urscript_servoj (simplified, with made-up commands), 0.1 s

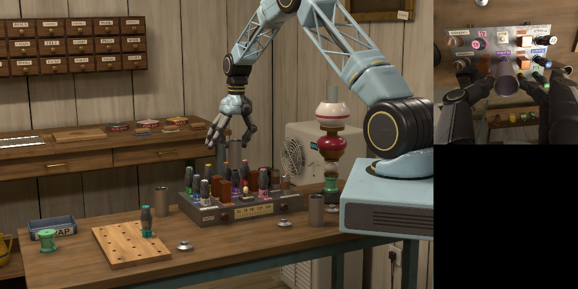R joints 40 44 -6 81 8 55 -85, 639 -526 252, 4 3 -100, 81 59 5, 42, tips 0 -33 175, 30 102 174, 0 32 177, -30 94 176. Torso joints 563. Base. Camera 44 1346 669, 33 -92 -21, -94 -33 -3
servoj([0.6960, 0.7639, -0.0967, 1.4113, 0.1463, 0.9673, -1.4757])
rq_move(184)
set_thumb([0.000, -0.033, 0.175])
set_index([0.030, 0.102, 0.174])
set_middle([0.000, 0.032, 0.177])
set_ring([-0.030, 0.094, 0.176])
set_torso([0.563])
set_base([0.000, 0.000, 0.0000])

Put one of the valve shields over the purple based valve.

servoj([0.6962, 0.8115, -0.0968, 1.4394, 0.1642, 0.8817, -1.5020])
rq_move(209)
set_thumb([0.000, 0.009, 0.155])
set_index([0.030, 0.107, 0.170])
set_middle([0.000, -0.030, 0.140])
